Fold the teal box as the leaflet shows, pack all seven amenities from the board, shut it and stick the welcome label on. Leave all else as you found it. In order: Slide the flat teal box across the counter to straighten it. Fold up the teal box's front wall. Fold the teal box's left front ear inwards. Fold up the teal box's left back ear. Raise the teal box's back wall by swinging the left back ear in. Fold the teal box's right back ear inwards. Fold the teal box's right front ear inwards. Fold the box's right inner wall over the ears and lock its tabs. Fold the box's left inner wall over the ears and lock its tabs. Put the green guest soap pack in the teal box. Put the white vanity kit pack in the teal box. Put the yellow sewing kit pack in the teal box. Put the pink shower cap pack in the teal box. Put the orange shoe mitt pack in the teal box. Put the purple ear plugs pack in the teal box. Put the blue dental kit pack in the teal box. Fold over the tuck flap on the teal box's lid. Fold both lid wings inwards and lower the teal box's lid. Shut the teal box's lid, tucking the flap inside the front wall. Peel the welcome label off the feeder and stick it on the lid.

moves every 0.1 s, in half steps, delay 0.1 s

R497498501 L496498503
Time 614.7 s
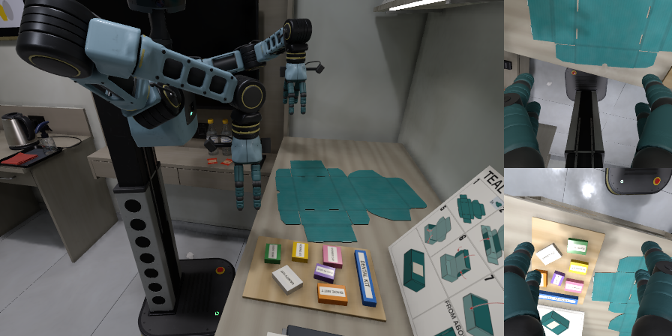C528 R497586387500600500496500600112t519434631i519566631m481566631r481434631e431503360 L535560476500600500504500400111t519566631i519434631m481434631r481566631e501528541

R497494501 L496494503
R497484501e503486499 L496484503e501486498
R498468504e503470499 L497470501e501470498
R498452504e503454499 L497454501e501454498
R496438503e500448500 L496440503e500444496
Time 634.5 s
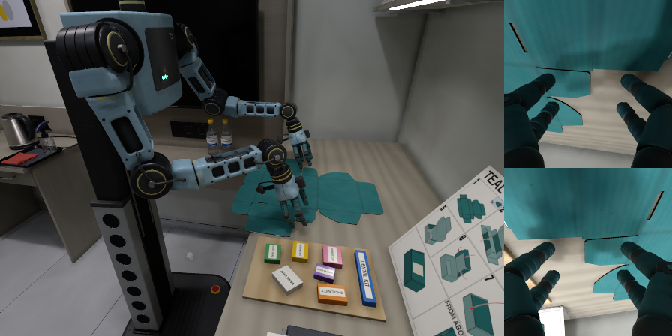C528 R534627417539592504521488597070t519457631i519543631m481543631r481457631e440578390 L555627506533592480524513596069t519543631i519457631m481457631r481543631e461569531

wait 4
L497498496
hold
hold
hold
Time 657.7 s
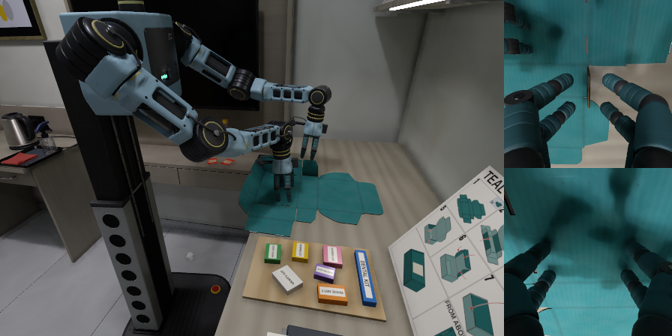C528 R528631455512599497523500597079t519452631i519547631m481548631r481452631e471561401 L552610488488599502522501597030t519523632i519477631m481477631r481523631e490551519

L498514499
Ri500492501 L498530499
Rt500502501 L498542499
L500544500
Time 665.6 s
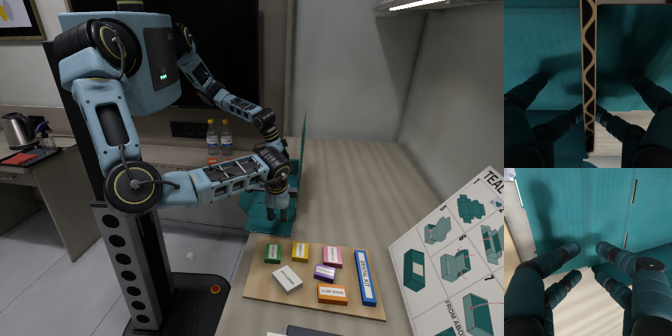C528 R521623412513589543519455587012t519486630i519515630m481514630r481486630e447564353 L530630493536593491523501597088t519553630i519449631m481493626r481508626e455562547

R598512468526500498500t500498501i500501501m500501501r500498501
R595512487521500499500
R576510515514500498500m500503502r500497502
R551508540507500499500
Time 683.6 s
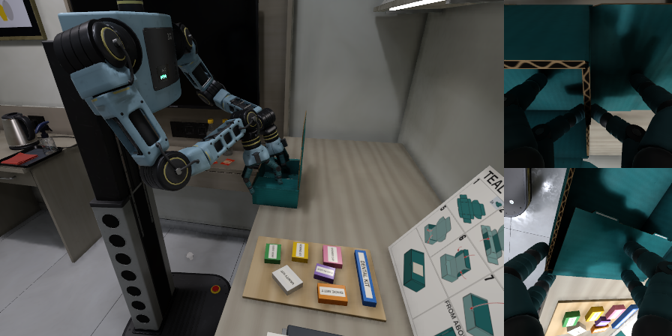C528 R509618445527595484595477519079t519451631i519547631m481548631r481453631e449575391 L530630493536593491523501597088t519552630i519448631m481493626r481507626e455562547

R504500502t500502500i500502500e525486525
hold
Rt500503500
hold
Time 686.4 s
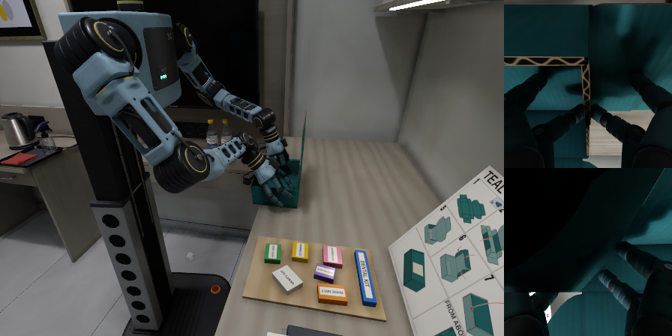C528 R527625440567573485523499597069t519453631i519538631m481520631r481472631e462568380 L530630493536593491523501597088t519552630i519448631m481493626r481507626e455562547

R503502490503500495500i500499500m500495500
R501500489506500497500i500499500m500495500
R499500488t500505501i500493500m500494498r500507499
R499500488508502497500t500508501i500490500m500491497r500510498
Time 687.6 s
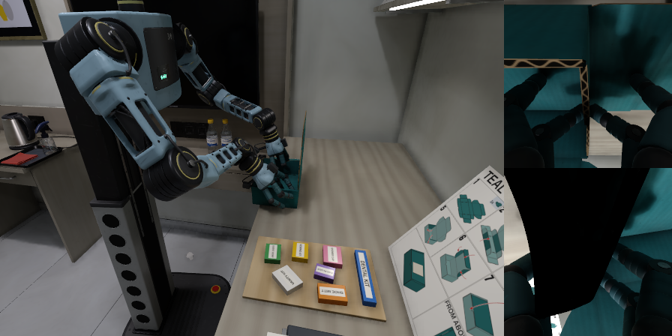C528 R527624437571570495522484596047t519463631i519527630m481516631r481485628e460567372 L530630493536593491523501597088t519552630i519448631m481493626r481507626e455562547

R501502494489500503500t500504499i500492498m500484493r500506498
R500502496489502503500t500504499i500492498m500483493r500506498
R502502496492502503500t500504499i500493498m500482492r500507497
R501500498495502502500t500503500i500493499m500482492r500508497
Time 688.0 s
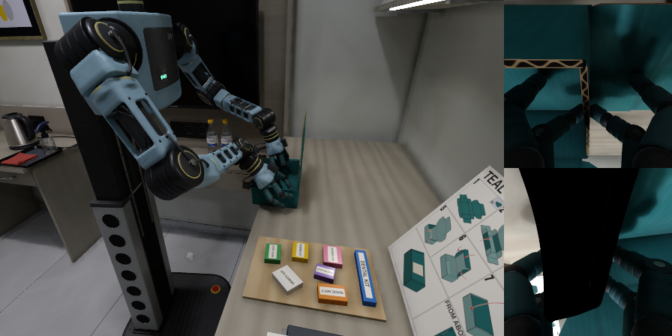C528 R527625437570570492522489597037t519468630i519521629m481514630r481487628e460567373 L530630493536593491523501597088t519552630i519448631m481493626r481507626e455562547

Rt500503500i500494498m500481491r500509496
Rt500503500i500493498m500480490r500510496
Rt500503499i500492497m500479489r500511495
R500500496t500503500i500491497m500478489r500512495
Rt500503500i500490497m500478488r500514494
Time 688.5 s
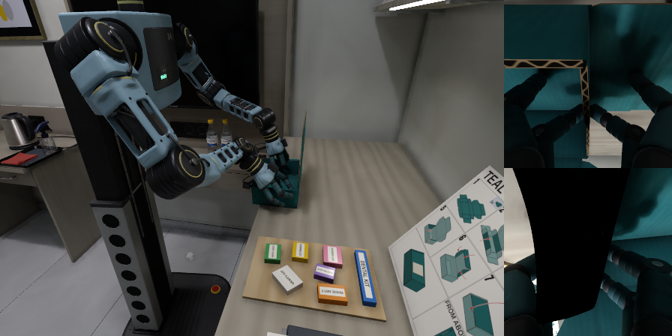C528 R527625437570571491522491597030t519472630i519519628m481512630r481487628e461567374 L530630493536593491523501597088t519552630i519448631m481493626r481507626e455562547

R500500496503496499500t500503499i500489496m500477487r500515493
R497498496508488497500t500503499i500488495m500476486r500516492
R497498496513480498500t500503499i500487495m500475486r500517492
R496496495515474497500i500486495m500474485r500519491
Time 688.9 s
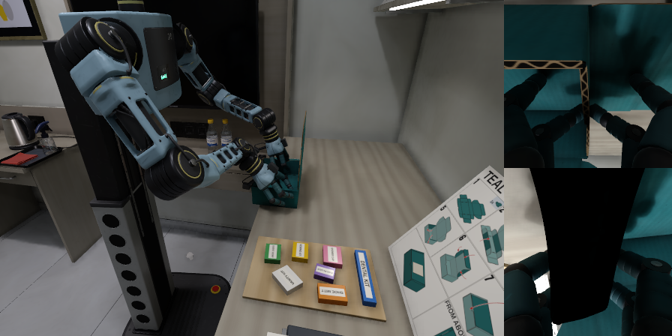C528 R527625437571570495519488598026t519476629i519518628m481511630r481486628e460567372 L530630493536593491523500597088t519552630i519447631m481493626r481507626e455562547

R496496498516472495500t500503499i500485494m500474484r500520490
R495496497516472495500t500503499i500484493m500473483r500521489
R496496495519474494500t500503499i500483492r500523488
R497498494518474496500t500503500i500482492m500473482r500524488
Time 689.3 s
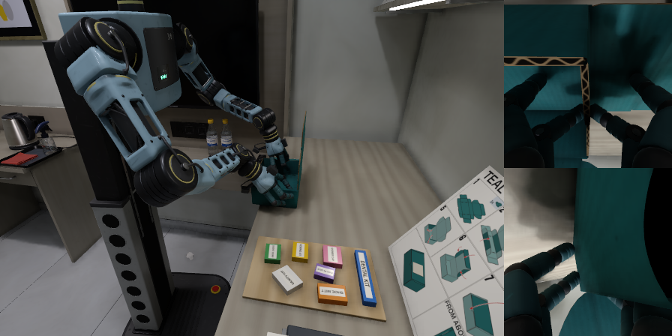C528 R527624437573568512504479598021t519479628i519517628m481509629r481485628e458565364 L530630493536593491523501597088t519552630i519448631m481493626r481507626e455562547

R497498492518476496500t500502500
R497498492518478496500t500501500i500482491
R497498492
Rm500472481
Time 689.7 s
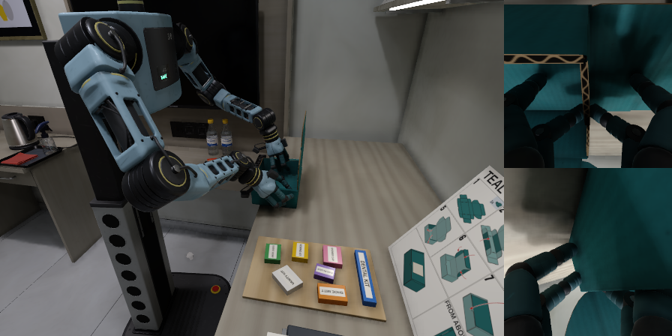C528 R526624437572564527492469595019t519481628i519517629m481510630r481486627e456563358 L530630493536593491523501597088t519552630i519448631m481493626r481507626e455562547

R497498496495504502500
R500498500487516504500
R502498501478526507500
R502500501476532508500
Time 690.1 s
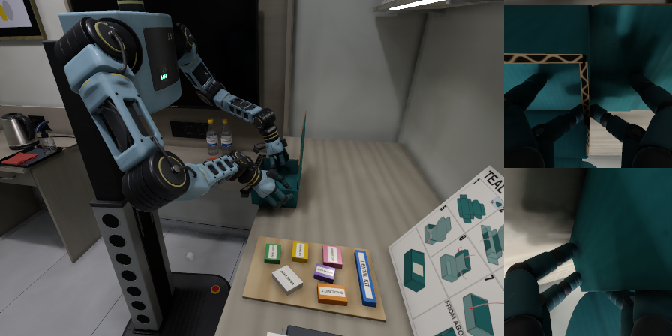C528 R526624437573565522496471596019t519481628i519516628m481510630r481486627e456563358 L530630493536593491523500597088t519552630i519447631m481493626r481507626e455562547

R504500502473534508500i500483492e522516566
R504502502470536509500
R503502499476530508500i500486494m500473482
R504502497484520505500m500474483r500525487
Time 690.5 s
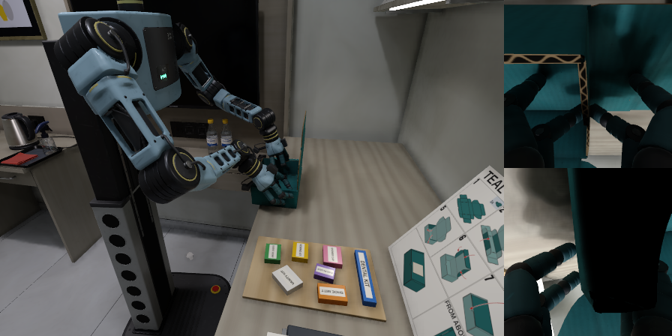C528 R527624437572570498517486598016t519481628i519513627m481508629r481485628e459566368 L530630493536593491523500597088t519551630i519447631m481493626r481507626e455562547

Ri500489495
Rm500475484
Ri500490496r500526486
hold
R502502492500500500500t500502499
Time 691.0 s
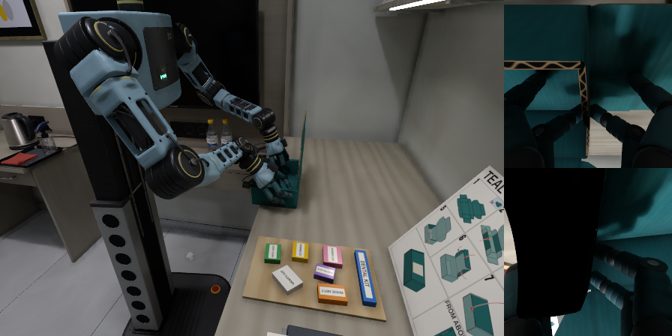C528 R527624437570570491522490597016t519480628i519512626m481508628r481484628e460567374 L530630493536593491523500597088t519551630i519447631m481493626r481507626e455562547

R502502492504492500500
R500502491510480498500
R499500493513472496500
R499500493516468495500
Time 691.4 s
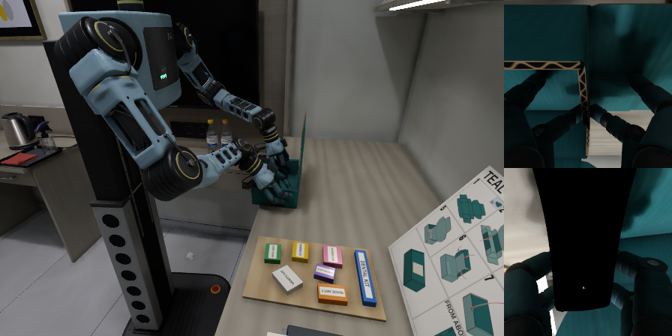C528 R527624437571570498516486598016t519481628i519513627m481508628r481484628e460567371 L530630493536593491523500597088t519551630i519447631m481493626r481507626e455562547

R497500494517470493500t500501500i500488495r500527485
R497498494519472494500
R497498494519476494500i500485493m500474483r500525488
R497498492518476496500r500524488
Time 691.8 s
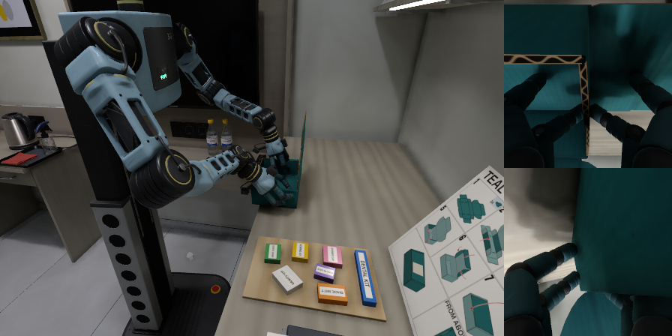C528 R526624437573567517500476597017t519482628i519515628m481509629r481485627e458565362 L530630493536593491523500597088t519551630i519447631m481493626r481507626e455562547

R497498494515480497500t500499500
R497498494513484498500m500473482
hold
hold
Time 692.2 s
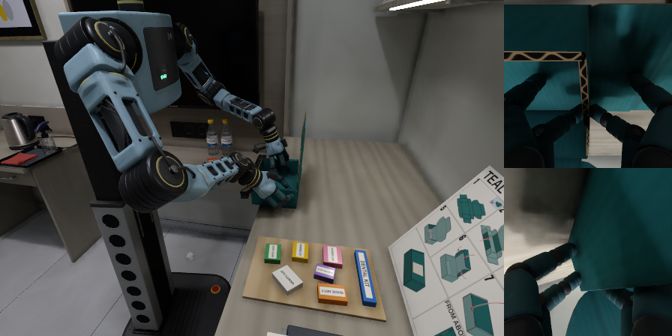C528 R526624436572563529490467594017t519481628i519514628m481509629r481486627e456563356 L530630493536593491523500597088t519551630i519447631m481493626r481507626e455562547

hold
R498498499500496500500
hold
hold
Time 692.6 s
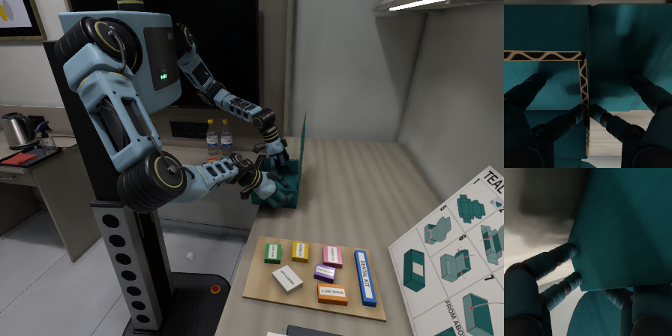C528 R526624436572563530489467594017t519481628i519514628m481509629r481486627e455562356 L530630493536593491523500597088t519551630i519447631m481493626r481507626e455562547

hold
hold
hold
hold
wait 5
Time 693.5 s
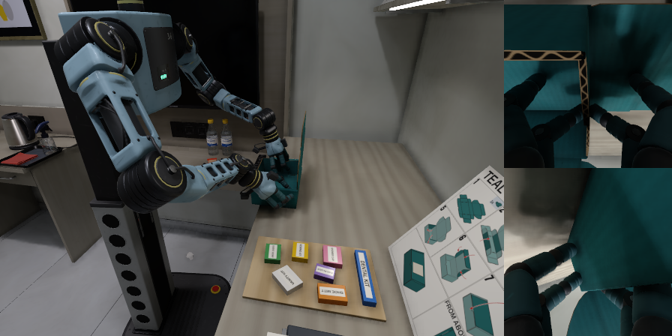C528 R526624436572563531489467594016t519481628i519514628m481509629r481487627e455562356 L530630493536593491523500597088t519551630i519447631m481493626r481507626e455562547

hold
hold
hold
hold
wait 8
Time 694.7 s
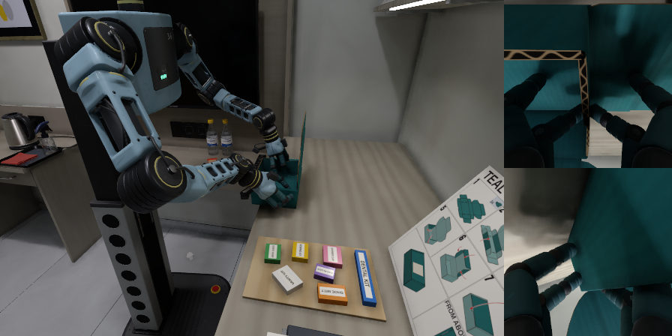C528 R526624436572563531489467594016t519481628i519513628m481509629r481487627e455562356 L530630493536593491523500597088t519551630i519447631m481493626r481507626e455562547

hold
hold
hold
hold
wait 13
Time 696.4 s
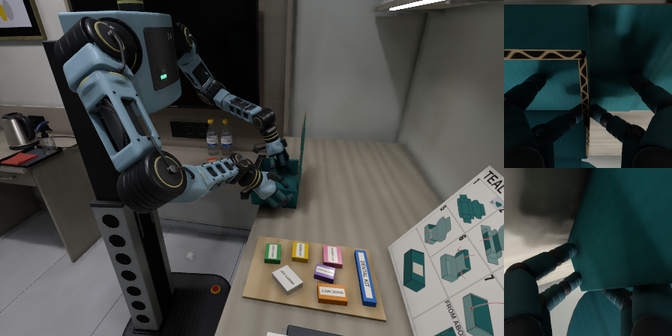C528 R526624436572563531489467594016t519481628i519513628m481508629r481487627e455562356 L530630493536593491523500597088t519551630i519447631m481493626r481507626e455562547

hold
hold
hold
hold
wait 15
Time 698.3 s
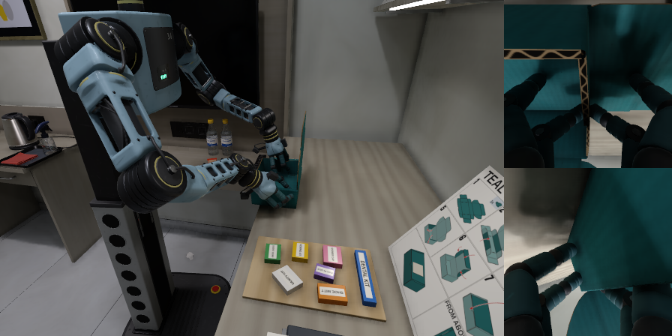C528 R526624436572563531489467594015t519481628i519512627m481508629r481487627e455562356 L530630493536593491523500597088t519551630i519447631m481493626r481507626e455562547

hold
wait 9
R500498500490508502500
R501500503482518504500
R503500504474526507500e522514548
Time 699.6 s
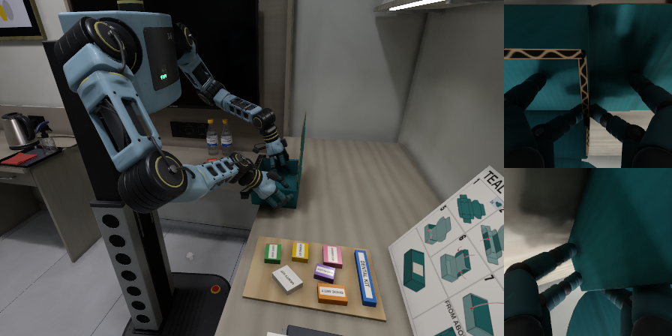C528 R526624436572564527492469595015t519481628i519512627m481508629r481487627e456562356 L530630493536593491523500597088t519551630i519447631m481493626r481507626e455562547

R502502505469528507500
R504502505469528507500i500489494
R504504505469528507500m500475483
R505504503474524507500
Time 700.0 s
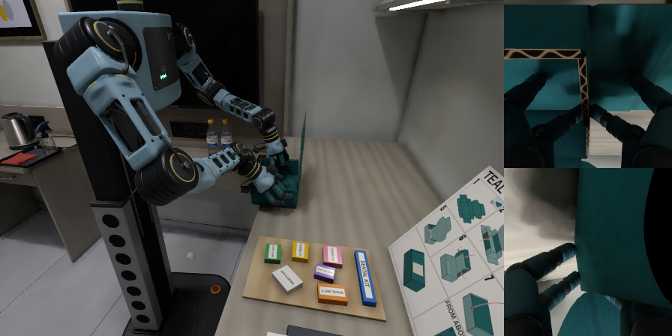C528 R526624437572569504509485598013t519481628i519510626m481507628r481486627e459565365 L530630493536593491523500597088t519551630i519447631m481493626r481507626e455562547

R504504502479518505500i500491496m500476484
R503502499492506503500i500492496
R502502496504496500500
R499500493513488498500m500477485r500525487
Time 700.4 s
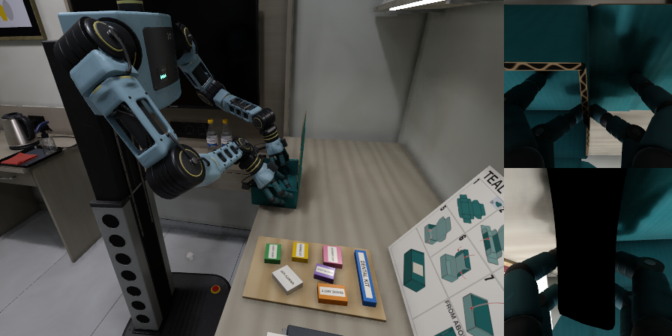C528 R527624437570570491518494598011t519481628i519509625m481505627r481485628e461567373 L530630493536593491523500597088t519551630i519447631m481493626r481507626e455562547

R500500491517484498500
R498498490518482496500
R498498490518482496500
R498498490515484497500
